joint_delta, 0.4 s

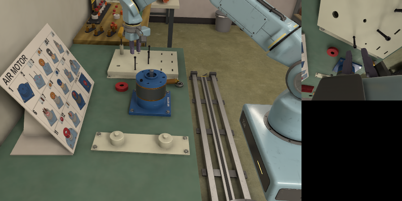R joints 40 57 4 64 -23 69 -8, 580 -405 94, 0 0 -100, -73 -69 0, 22. Torso joints 585. Base. Camera 463 624 574, 3 -81 -58, -100 -5 2

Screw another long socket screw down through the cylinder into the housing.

R502516500509508470510500 B500500500
